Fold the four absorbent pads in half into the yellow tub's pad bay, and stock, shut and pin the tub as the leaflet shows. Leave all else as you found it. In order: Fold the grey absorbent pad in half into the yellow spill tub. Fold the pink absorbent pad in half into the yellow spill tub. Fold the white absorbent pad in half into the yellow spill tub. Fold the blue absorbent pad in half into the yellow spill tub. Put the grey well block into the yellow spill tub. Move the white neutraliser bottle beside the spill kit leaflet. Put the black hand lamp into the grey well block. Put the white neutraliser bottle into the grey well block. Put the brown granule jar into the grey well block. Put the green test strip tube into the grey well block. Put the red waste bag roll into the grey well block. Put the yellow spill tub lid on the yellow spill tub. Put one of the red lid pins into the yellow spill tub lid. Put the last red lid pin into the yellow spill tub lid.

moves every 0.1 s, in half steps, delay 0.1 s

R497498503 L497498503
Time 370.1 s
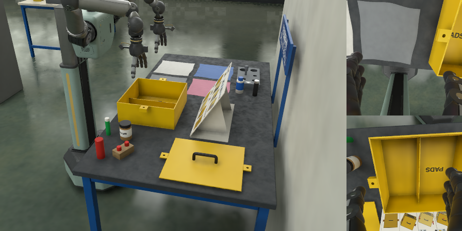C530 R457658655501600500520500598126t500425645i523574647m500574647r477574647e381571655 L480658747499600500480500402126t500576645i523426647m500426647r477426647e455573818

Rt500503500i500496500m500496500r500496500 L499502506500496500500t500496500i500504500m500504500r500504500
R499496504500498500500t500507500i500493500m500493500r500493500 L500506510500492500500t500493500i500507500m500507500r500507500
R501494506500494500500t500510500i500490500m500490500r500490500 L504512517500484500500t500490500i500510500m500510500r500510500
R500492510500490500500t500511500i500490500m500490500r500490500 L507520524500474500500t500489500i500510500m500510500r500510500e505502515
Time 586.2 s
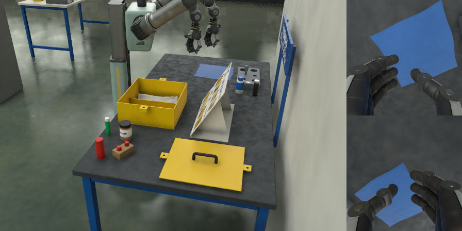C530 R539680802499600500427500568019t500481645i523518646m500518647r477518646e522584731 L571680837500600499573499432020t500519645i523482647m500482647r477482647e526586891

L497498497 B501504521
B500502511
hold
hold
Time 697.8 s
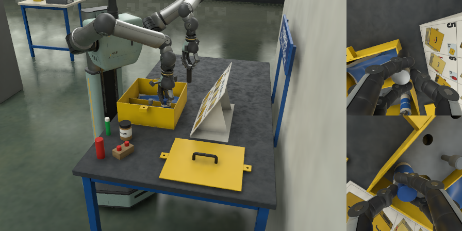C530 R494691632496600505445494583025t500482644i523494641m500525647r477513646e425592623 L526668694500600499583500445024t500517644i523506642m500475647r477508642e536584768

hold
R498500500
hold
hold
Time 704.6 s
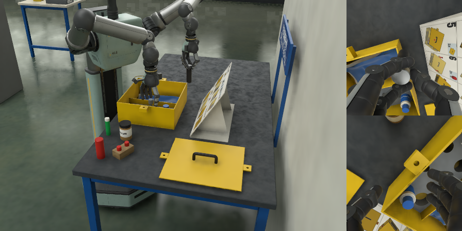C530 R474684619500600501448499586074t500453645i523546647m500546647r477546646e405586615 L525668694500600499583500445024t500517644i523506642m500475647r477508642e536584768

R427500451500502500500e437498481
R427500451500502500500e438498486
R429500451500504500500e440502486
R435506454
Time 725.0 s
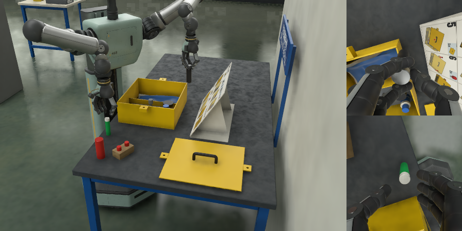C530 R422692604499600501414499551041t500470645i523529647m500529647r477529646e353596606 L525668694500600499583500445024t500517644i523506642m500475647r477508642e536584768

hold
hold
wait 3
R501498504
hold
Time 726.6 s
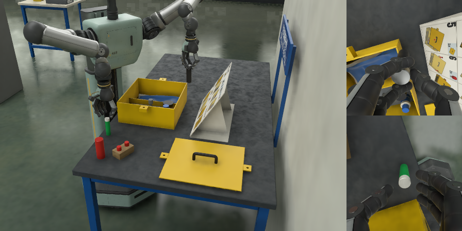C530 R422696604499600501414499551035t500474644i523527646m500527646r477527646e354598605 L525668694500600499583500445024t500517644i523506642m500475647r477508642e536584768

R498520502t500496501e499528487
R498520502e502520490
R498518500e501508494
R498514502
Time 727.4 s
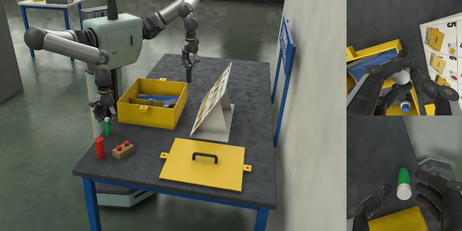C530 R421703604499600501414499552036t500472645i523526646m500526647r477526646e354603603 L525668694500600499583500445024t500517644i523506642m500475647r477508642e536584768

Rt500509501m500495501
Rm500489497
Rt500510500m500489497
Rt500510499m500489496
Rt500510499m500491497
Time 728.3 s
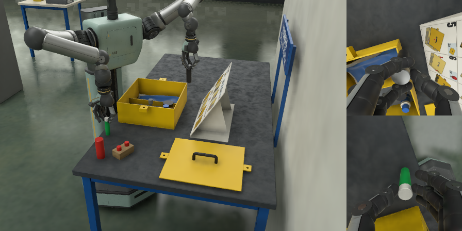C530 R421703604499600500414499552017t500483646i523526646m500519645r477526646e354603603 L525668694500600499583500445024t500517644i523506642m500475647r477508642e536584768

Rt500517493
Rt500517491
hold
hold
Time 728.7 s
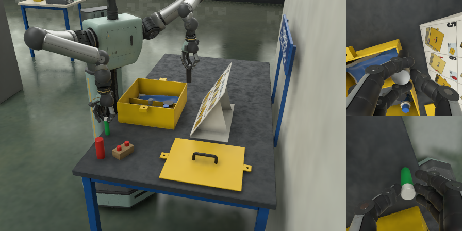C530 R421703604499600500414499552017t500488645i523526646m500523645r477526646e354603603 L525668694500600499583500445024t500517644i523506642m500475647r477508642e536584768

R500496502
R500492502
R500484502
R500476502
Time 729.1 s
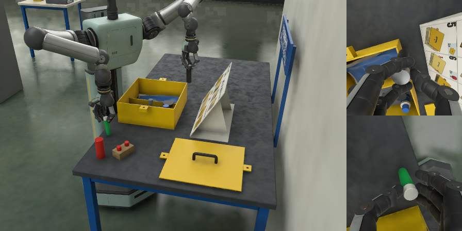C530 R421703604499600501414499552017t500490644i523526646m500525646r477526646e354603603 L525668694500600499583500445024t500517644i523506642m500475647r477508642e536584768

R502458502
R505442505
R507432506
R507432506e501466515
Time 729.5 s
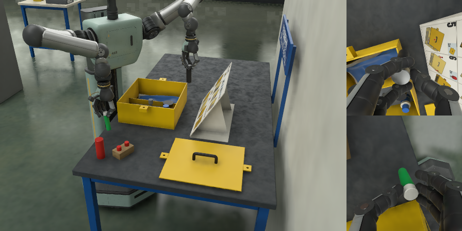C530 R422694604499600500414499552017t500490644i523526646m500525646r477526646e352600604 L525668694500600499583500445024t500517644i523506642m500475647r477508642e536584768

R507430506e502462517
R509430506
R507432506e504464517
R507438506e505456524
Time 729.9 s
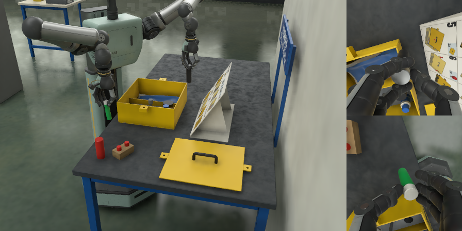C530 R424679605499600500414499552017t500490644i523526646m500525646r477526646e352592608 L525668694500600499583500445024t500517644i523506642m500475647r477508642e536584768

R505454505e506462520
R503470505e506478512
R500486502
hold
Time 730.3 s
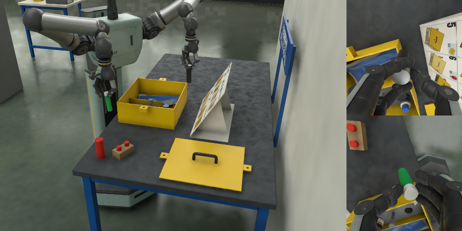C530 R425669606499600500414499552017t500490644i523526646m500525646r477526646e352585612 L525668694500600499583500445024t500517644i523506642m500475647r477508642e536584768

hold
hold
R510498509
R523498517502500502500
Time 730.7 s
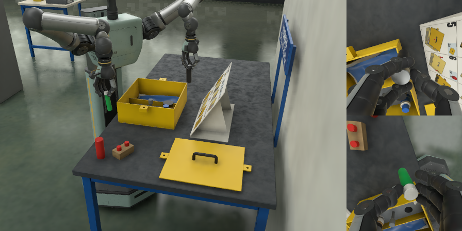C530 R425669606499600501414499551017t500490644i523526646m500525646r477526646e353585612 L525668694500600499583500445024t500517644i523506642m500475647r477508642e536584768

R542498530
R561500540503498505500
R569500547503498505500e587476503
R573500549503500505500e590478508
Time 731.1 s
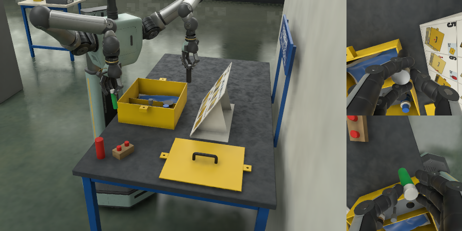C530 R434669611497600502414496551017t500490644i523526646m500525646r477526646e363582612 L525668694500600499583500445024t500517644i523506642m500475647r477508642e536584768

R570498551503500505500
R570498551503498505500
R571498549503498505500
R571498547505500505500
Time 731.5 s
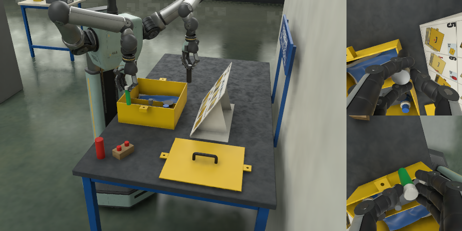C530 R450669622492600504414491550017t500490644i523526646m500525646r477526646e382578614 L525668694500600499583500445024t500517644i523506642m500475647r477508642e536584768

R571498547505500505500
R569502547503498505500e585498532
R553514539502498502500
R532526524502500502500
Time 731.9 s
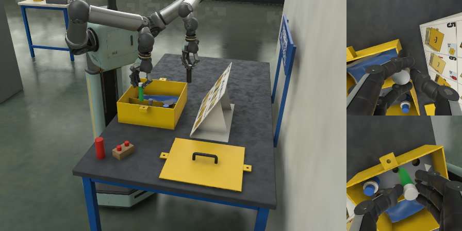C530 R466669632488599507414486549017t500490644i523526646m500525646r477526646e402578619 L525668694500600499583500445024t500517644i523506642m500475647r477508642e536584768

R514534511
R502536502
R496538499
R496538499
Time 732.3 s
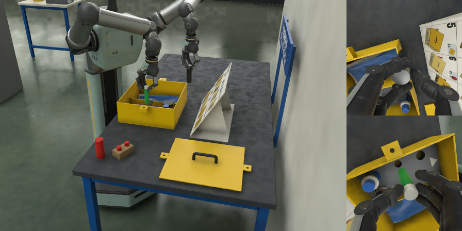C530 R471676636486599508414484549017t500491644i523526646m500525646r477526646e409581620 L526668694500600499583500445024t500517644i523506642m500475647r477508642e536584768

R498536502
R498536502
R498536502
R498534502
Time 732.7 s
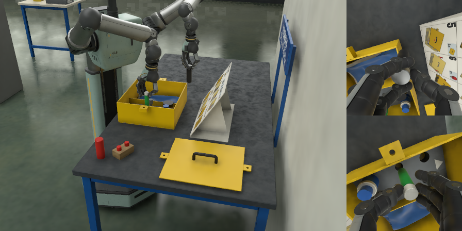C530 R471685636486599508414484549017t500491644i523526646m500525646r477526646e411586617 L525668694500600499583500445024t500517644i523506642m500475647r477508642e536584768

R498524502
R496514501
R496506501
hold
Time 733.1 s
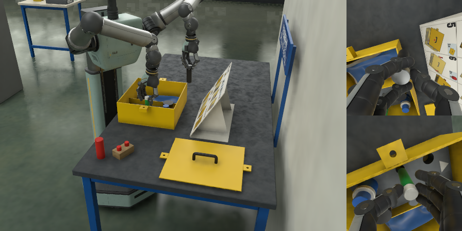C530 R471691636486599508414484549017t500491644i523526646m500525646r477526646e412590616 L526668694500600499583500445024t500517644i523506642m500475647r477508642e536584768

R498498500
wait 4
R496498499
hold
hold
hold
R498500500
R498502500
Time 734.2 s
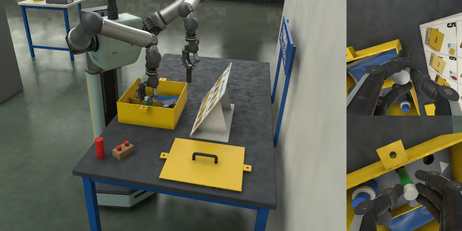C530 R471691635486599508414484549017t500491644i523526646m500525646r477526646e412590616 L525668694500600499583500445024t500517644i523506642m500475647r477508642e536584768

R498506500
R498508500
R498510500
R498510500
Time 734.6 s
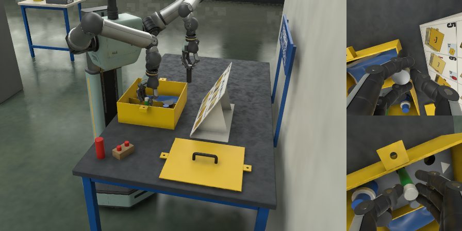C530 R471692635486599508414484549017t500491644i523526646m500525646r477526646e413590616 L525668694500600499583500445024t500517644i523506642m500475647r477508642e536584768

R498510500
R498508502
R498506502
hold
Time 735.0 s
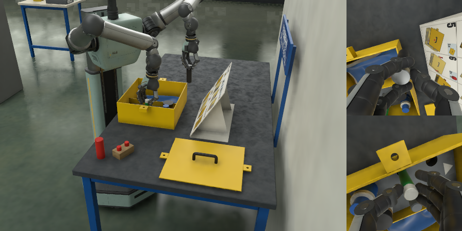C530 R471694635486599508414484549017t500491644i523526646m500525646r477526646e413592615 L525668694500600499583500445024t500517644i523506642m500475647r477508642e536584768

R498500500
hold
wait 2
R496502501
R496504501
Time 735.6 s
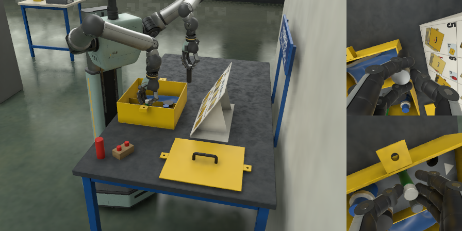C530 R471695635486599508414484549017t500491644i523526646m500525646r477526646e414592615 L525668694500600499583500445024t500517644i523506642m500475647r477508642e536584768

R498510500
R498514500e506504501
R498518502
R496518501
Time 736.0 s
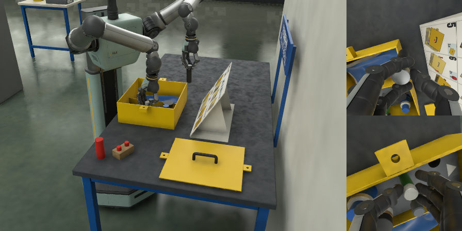C530 R471698635486599508414484549017t500491644i523526646m500525646r477526646e414593615 L525668694500600499583500445024t500517644i523506642m500475647r477508642e536584768

R496518501
R496516501
R498512500
R498506500
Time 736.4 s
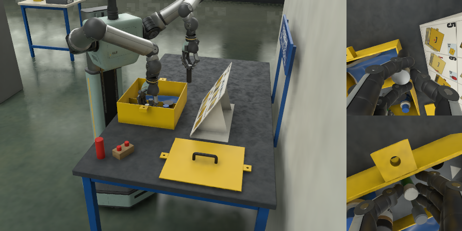C530 R471702635486599508414484549017t500491643i523526646m500525646r477526646e415595614 L525668694500600499583500445024t500517644i523506642m500475647r477508642e536584768

R498502502
hold
hold
hold
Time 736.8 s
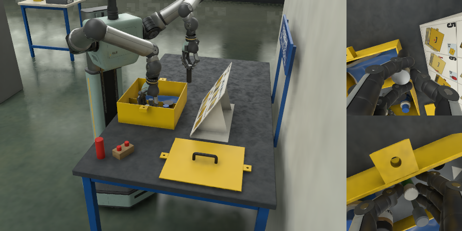C530 R471703635486599508414484549017t500491643i523526646m500525646r477526646e416596614 L525668694500600499583500445024t500517644i523506642m500475647r477508642e536584768

Rt500491499i500507500m500508500r500507500
Rt500494498
Rt500494497
Rt500492500i500502500m500506500r500502500
Rt500495502m500502500
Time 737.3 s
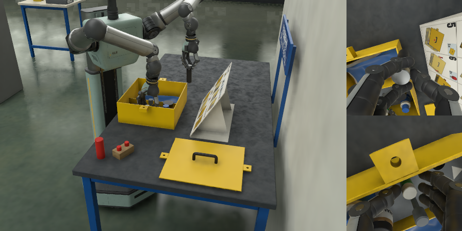C530 R471703635486599508414484549028t500486642i523532647m500532646r477532646e416596614 L525668694500600499583500445024t500517644i523506642m500475647r477508642e536584768

Rt500496503
Rm500499500
hold
Rt500500501
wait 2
R498492500
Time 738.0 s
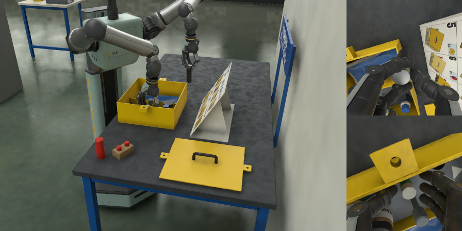C530 R471703635486599508414484549035t500480645i523533647m500533646r477533646e416596614 L525668694500600499583500445024t500517644i523506642m500475647r477508642e536584768

R498484500
R498472502
R496462501
R496452499
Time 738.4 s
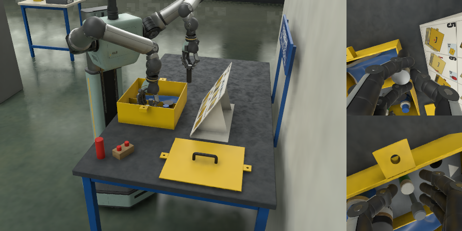C530 R471698635486599508414485549035t500480645i523533647m500533646r477533646e415594615 L526668694500600499583500445024t500517644i523506642m500475647r477508642e536584768

R496446499498502498500
R494438499495510493500
R488430497494516490500
R487424495492520488500e450460503
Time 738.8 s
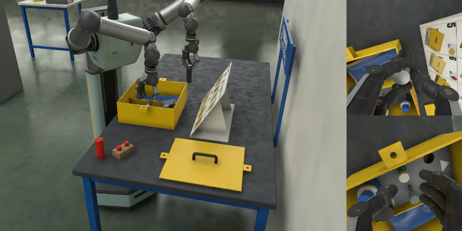C530 R471686635490599506416489554035t500480645i523533647m500533646r477533646e410588615 L526668694500600499583500445024t500517644i523506642m500475647r477508642e536584768

R487428495491522488500e452462505
R490444498492518490500e464474504
R492468500495510495500e479486503
R496484499498504498500
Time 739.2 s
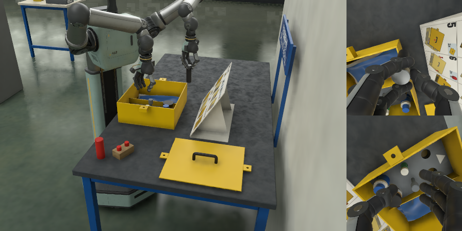C530 R469673634499600501424499565035t500480645i523533647m500533646r477533646e399581616 L525668694500600499583500445024t500517644i523506642m500475647r477508642e536584768

R498494500
hold
hold
B501500499
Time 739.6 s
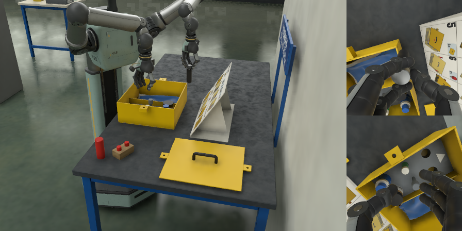C530 R469672634499600501424499566035t500480645i523533647m500533646r477533646e398580616 L526668694500600499583500445024t500517644i523506642m500475647r477508642e536584768

B505499489
B513496472
B520494456
B525493448
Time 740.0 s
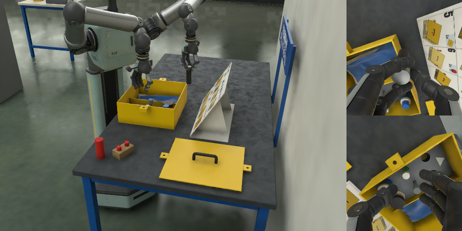C530 R464671628499600500428500570035t500480645i523533647m500533646r477533646e395580615 L525668686499600498580499440024t500517644i523506642m500475647r477508642e538584761

B523493450
B519494460
B510497479
hold
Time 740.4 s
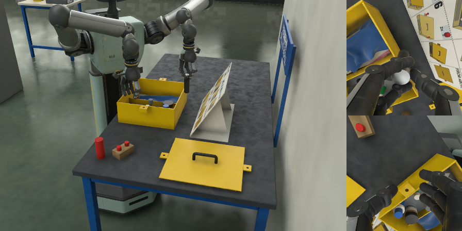C530 R453672611500600501438499578035t500480645i523533647m500533646r477533646e382580608 L521668659499600500572500430024t500517644i523506642m500475647r477508642e544584733

hold
hold
hold
hold
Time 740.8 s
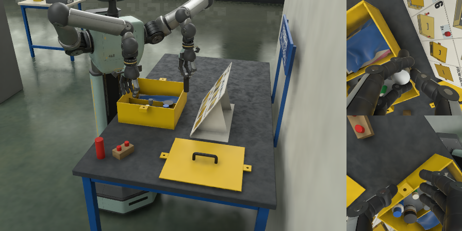C530 R453671613500600500438499579035t500480645i523533647m500533646r477533646e381580608 L521668661499600499572499430024t500517644i523506642m500475647r477508642e545584731

hold
hold
hold
hold
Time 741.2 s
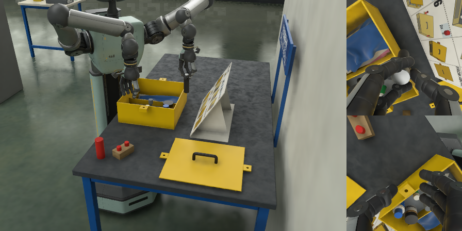C530 R453672612499600501438499579035t500480645i523533647m500533646r477533646e381580608 L521668660499600499571500430024t500517644i523506642m500475647r477508642e545584731

R492500492t500495500i500494500m500494500r500494500 L488498497
R486502478t500488500i500498500m500497500r500498500 L477498493500498500500
R476504460t500485500i500502500m500502500r500502500 L458498488500496500500
R467506447t500485500i500508500m500507500r500508500 L444496485500496500500
